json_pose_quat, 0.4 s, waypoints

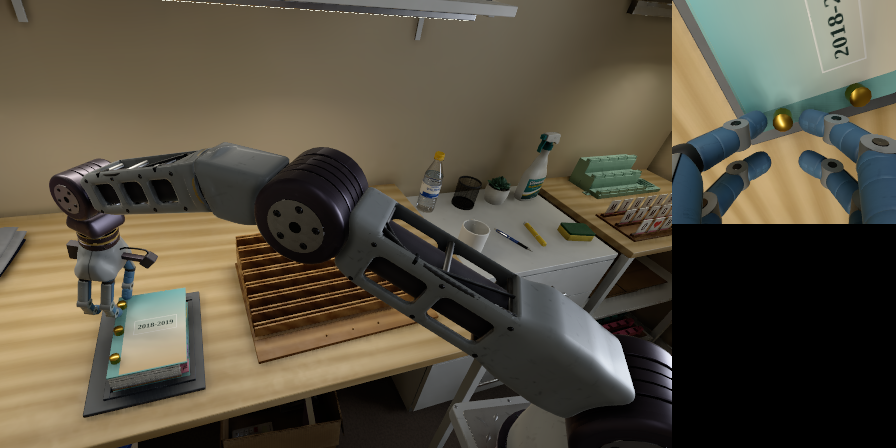R 979 -391 876, 11 -2 -99, 15 99 0, 24, tips 19 -20 146, 18 20 147, -18 20 147, -18 -19 146. Base. Camera 693 164 1458, -19 -79 -58, -98 16 10
{"arm": {"position": [0.979, -0.391, 0.876], "rotation": [0.056, 0.076, 0.996, -0.004], "gripper": 0.024, "thumb": [0.019, -0.020, 0.146], "index": [0.018, 0.020, 0.147], "middle": [-0.018, 0.020, 0.147], "ring": [-0.018, -0.019, 0.146]}, "base": [0.000, 0.000, 0.000]}

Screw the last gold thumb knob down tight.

{"arm": {"position": [0.974, -0.377, 0.876], "rotation": [0.051, -0.369, 0.928, 0.023], "gripper": 0.023, "index": [0.018, 0.019, 0.147], "middle": [-0.018, 0.019, 0.146], "ring": [-0.018, -0.018, 0.146]}}
